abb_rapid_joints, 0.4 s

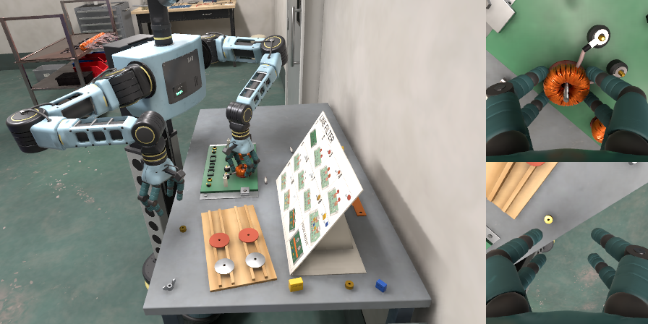R joints 106 105 -108 131 -94 92 -58, 313 -397 146, -1 0 -100, -9 -100 0, 57, tips 18 -37 130, 19 37 131, -19 36 131, -19 -37 131. L joints 93 10 -116 106 -94 65 -94, 341 -20 35, 0 1 -100, -98 18 0, 43, tips 19 29 131, 19 -30 131, -19 -30 131, -19 29 131. Torso joints 744. Base. Camera 882 -922 713, -44 73 -53, 87 48 -6
T_ROB_R: MoveAbsJ [106.3,105.0,-107.5,131.3,-94.1,91.8,-58.0], vmax, fine, tool0;
T_ROB_R: g_MoveTo 56.9;
T_ROB_R: Set_thumb [18.4,-36.5,130.5];
T_ROB_R: Set_index [18.6,36.6,130.8];
T_ROB_R: Set_middle [-18.6,36.3,131.0];
T_ROB_R: Set_ring [-18.6,-36.5,130.9];
T_ROB_L: MoveAbsJ [93.3,9.6,-115.6,106.1,-93.9,65.4,-93.7], vmax, fine, tool0;
T_ROB_L: g_MoveTo 42.9;
T_ROB_L: Set_thumb [19.1,29.2,130.5];
T_ROB_L: Set_index [18.6,-29.9,131.0];
T_ROB_L: Set_middle [-18.6,-29.9,131.1];
T_ROB_L: Set_ring [-18.6,29.4,130.8];
Set_torso [743.7];
Set_base [0.0,0.0,0.0];

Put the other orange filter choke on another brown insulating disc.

T_ROB_R: MoveAbsJ [99.5,73.4,-111.8,109.8,-91.7,77.5,-21.4], vmax, fine, tool0;
T_ROB_R: g_MoveTo 57.5;
T_ROB_R: Set_thumb [18.1,-37.0,130.5];
T_ROB_R: Set_index [18.6,36.5,130.8];
T_ROB_R: Set_middle [-18.6,36.5,131.0];
T_ROB_R: Set_ring [-18.6,-36.9,130.9];
T_ROB_L: MoveAbsJ [99.6,23.6,-114.7,116.2,-91.0,67.8,-91.9], vmax, fine, tool0;
T_ROB_L: g_MoveTo 56.0;
T_ROB_L: Set_thumb [19.3,36.3,130.7];
T_ROB_L: Set_index [18.6,-36.7,131.1];
T_ROB_L: Set_middle [-18.6,-35.6,131.1];
T_ROB_L: Set_ring [-18.6,35.2,130.8];
Set_torso [745.1];
Set_base [0.0,0.2,0.0];
